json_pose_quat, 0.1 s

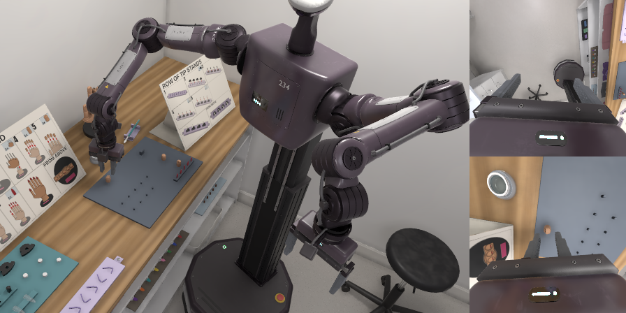R 414 -429 910, 0 0 -100, -57 82 0, 30. L 473 411 1325, 0 0 -100, 0 -100 0, 110. Base. Camera 1032 569 2064, -60 -44 -66, -69 71 15
{"right": {"position": [0.414, -0.429, 0.910], "rotation": [0.002, 0.300, -0.954, -0.001], "gripper": 0.030}, "left": {"position": [0.473, 0.411, 1.325], "rotation": [0.001, 1.000, 0.000, -0.001], "gripper": 0.110}, "base": [0.000, 0.000, 0.000]}

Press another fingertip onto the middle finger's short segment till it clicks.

{"right": {"position": [0.414, -0.430, 0.904]}, "left": {"position": [0.473, 0.411, 1.324], "rotation": [0.001, 1.000, 0.000, 0.000]}}
